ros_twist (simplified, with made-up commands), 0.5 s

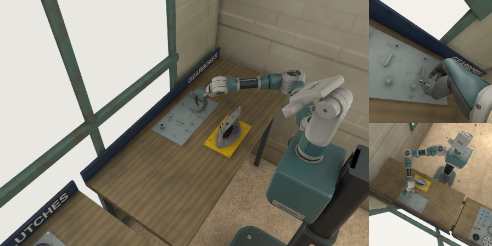R 615 -309 48, 0 0 -100, 96 -26 0, 15, tips 15 26 124, 15 68 125, 7 43 74, -10 40 66, -21 39 60. Base. Camera 64 644 1091, 39 -56 -73, -82 -57 0

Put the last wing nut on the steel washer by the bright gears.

twist: {linear: {x: 0.000, y: -0.001, z: -0.046}, angular: {x: 0.00, y: 0.00, z: 0.00}}
gripper: {position: 0.015}
thumb: {thumb_x: 0.000, thumb_y: 0.000, thumb_z: 0.000}
index: {index_x: 0.000, index_y: 0.000, index_z: 0.000}
middle: {middle_x: 0.000, middle_y: 0.000, middle_z: 0.000}
ring: {ring_x: 0.000, ring_y: 0.000, ring_z: 0.000}
little: {little_x: 0.000, little_y: 0.000, little_z: 0.000}
cmd_vel: {linear: {x: 0.000, y: 0.000}, angular: {z: 0.000}}
